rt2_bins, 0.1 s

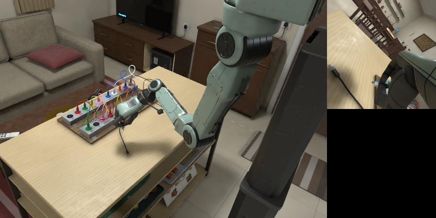R 570 -49 105, 33 11 -94, 32 92 22, 0, tips 22 42 128, 25 67 130, 8 54 75, -13 51 68. Base. Camera -118 680 931, 43 -69 -58, -81 -58 9

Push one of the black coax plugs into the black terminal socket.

0 136 130 130 124 114 129 255 128 128 128 128 128 128 128 128 128 128 128 128 128 128 128
